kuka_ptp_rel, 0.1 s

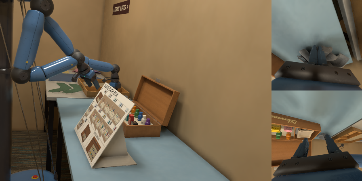R joints -16 -20 134 12 -76 -17, 406 -78 1010, 53 36 -77, -56 83 0, 57. L joints 2 34 48 4 -78 -46, 642 220 859, 8 -7 -99, 69 72 0, 6. Torso joints 775. Base. Camera 65 -1679 1344, 36 91 -20, 93 -34 11

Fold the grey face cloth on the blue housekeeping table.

L: PTP_REL {A1 0.20, A2 -1.32, A3 4.52, A4 0.52, A5 -2.70, A6 0.03}
L: GRIP(4.7)
